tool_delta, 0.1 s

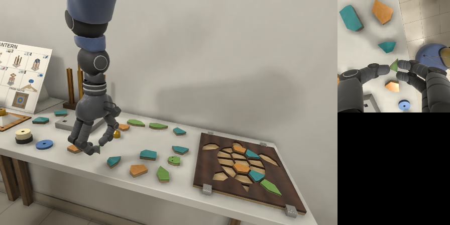R -181 357 506, 0 100 1, -52 0 -86, 14, tips 0 -20 159, 15 17 160, -15 17 161. Base. Camera 409, 5 39 92, 99 -11 0

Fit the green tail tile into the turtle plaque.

R553478492500500511486t500504498i500497499m500497499 B500500500
